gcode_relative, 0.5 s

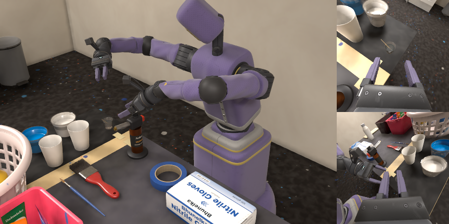R 418 -298 179, 62 72 -30, 69 -69 -22, 17. L 410 -182 80, 40 -72 -57, -87 -49 0, 56. Camera 1105 794 792, -58 -63 -52, -72 70 -4

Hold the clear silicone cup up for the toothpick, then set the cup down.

M2
